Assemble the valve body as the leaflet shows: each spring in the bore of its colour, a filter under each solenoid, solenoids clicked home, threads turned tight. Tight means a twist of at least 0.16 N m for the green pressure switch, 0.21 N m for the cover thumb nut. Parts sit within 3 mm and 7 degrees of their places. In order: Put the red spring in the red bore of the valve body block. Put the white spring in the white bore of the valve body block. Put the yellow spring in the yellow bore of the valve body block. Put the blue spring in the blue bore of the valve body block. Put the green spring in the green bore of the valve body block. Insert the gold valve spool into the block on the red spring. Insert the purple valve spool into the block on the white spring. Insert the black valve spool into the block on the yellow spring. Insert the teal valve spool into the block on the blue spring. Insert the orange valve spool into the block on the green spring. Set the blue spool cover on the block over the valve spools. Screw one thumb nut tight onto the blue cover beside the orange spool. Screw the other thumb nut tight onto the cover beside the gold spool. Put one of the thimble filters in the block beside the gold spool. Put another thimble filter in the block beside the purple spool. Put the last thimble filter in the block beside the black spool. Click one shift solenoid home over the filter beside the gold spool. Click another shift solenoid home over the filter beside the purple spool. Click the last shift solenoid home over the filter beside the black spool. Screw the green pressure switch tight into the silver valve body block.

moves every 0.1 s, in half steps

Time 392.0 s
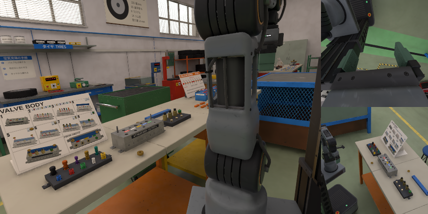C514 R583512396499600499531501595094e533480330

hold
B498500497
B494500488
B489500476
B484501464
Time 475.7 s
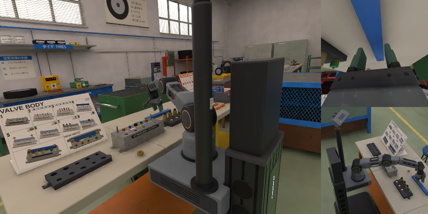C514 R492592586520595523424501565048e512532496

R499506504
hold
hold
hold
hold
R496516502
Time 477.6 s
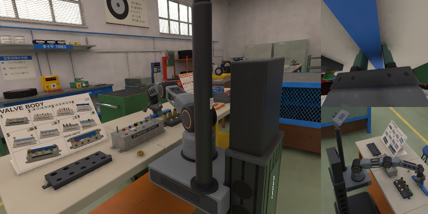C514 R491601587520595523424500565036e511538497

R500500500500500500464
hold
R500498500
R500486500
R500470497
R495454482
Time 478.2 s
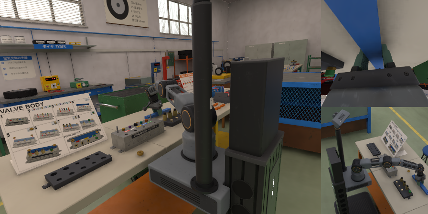C514 R491597586520595523424500565036e511536497

R488446460
R479448433
R474458415
R472466405500502500500
R472470402
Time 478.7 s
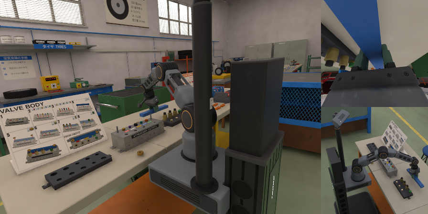C514 R484586565520595524424500565036e510512484

R472472402
R472472402
R470472404
R472470402
R472472402497502500500
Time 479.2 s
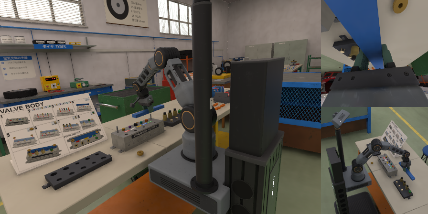C514 R477579539520595524424500565036e510495466

R470472404
R470472404
R470472401
R470472401
R470472404
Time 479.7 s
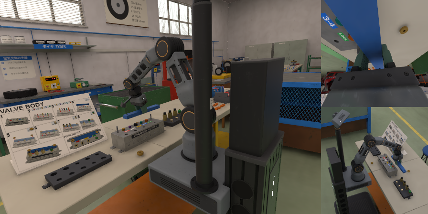C514 R469572512520595523425500566036e513486450

R470472404
R469474403
R472482408
R474492418
R481506443
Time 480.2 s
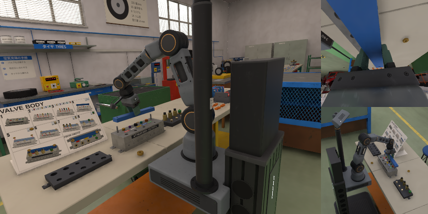C514 R462568488521595523425500566035e517482439

R488516468
R495512488
R498502496500502500500
hold
hold
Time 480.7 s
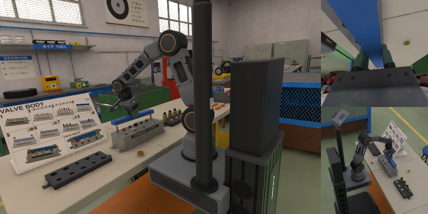C514 R461570485521595523425500567036e516482438

R502502504503500500500
R503508505504500498500
R503514505
R500520503
R500530500
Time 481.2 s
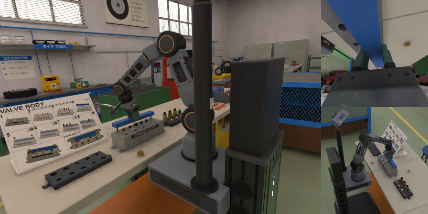C514 R462574486521595524425500566036e515483439

R500538500
R499534499
R500522500
R500510500501500501500
hold
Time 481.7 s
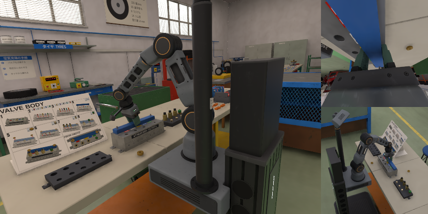C514 R462581486522594526425499566036e511484441

hold
R500498500500500500500
hold
hold
hold
R500500500500500500510
R500500500500500500508
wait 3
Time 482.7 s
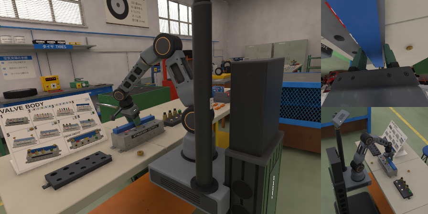C514 R462581486522594526425499566043e511484441

R500490500499500501500
R500478500499500501497
R500466503
R499458507
R499466526499504501500
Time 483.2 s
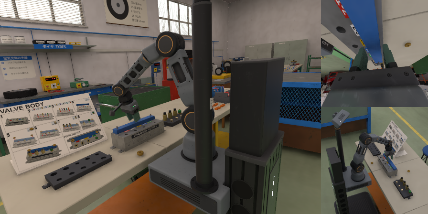C514 R461574487521594525425499566041e515483439

R497484548496508504500
R494506573492514506500
R494520588489520509500
R493528592489526512500
R493530592491528513500
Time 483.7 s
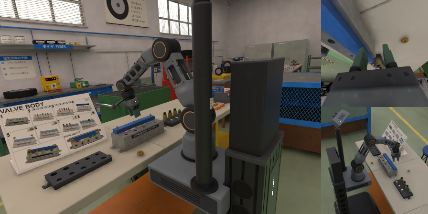C514 R460576507518597514437500578041e509488451

R493530592490528515500
R493530592491528516500
R491532594492528517500
R491534594494526516500
R494538585494522513500
